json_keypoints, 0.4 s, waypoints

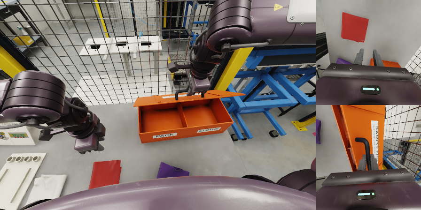R 449 -167 278, 23 0 -97, 97 3 23, 12. L 300 193 186, -1 0 -100, 99 14 -1, 28. Base. Head -6 53. Camera 127 -7 628, 60 -6 -80, -10 -100 0
{"right": {"points": [421.2, -167.0, 394.9, 433.1, -167.3, 274.4, 464.1, -166.3, 281.7]}, "left": {"points": [300.9, 193.5, 305.8, 323.8, 196.9, 185.6, 276.0, 190.1, 186.0]}, "base": [0.0, 0.0, 0.000], "head": [-0.099, 0.919]}

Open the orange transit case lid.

{"right": {"points": [459.0, -166.1, 415.5, 474.1, -165.7, 295.6, 501.1, -164.7, 302.3]}, "left": {"points": [301.7, 193.4, 305.9, 324.5, 196.8, 185.7, 276.7, 190.0, 186.1]}, "base": [0.1, 0.0, 0.000]}
